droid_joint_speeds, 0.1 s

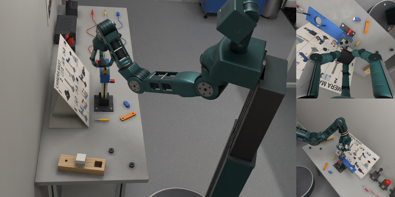R joints 14 56 84 -29 -108 -150, 598 -182 286, 1 1 -100, -49 87 0, 36, tips 0 -24 151, 24 14 152, -24 14 152. Torso joints 666. Base. Camera 74 1103 1360, 15 -72 -68, -94 -31 12

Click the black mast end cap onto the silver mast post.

[0.17, 0.00, -0.16, 0.01, 0.06, 0.14, 0.85, 0.000, 0.000, 0.000, 0.000, 0.000, 0.000, 0.000, 0.000, -0.010, 0.000, 0.000, 0.000, 0.00]
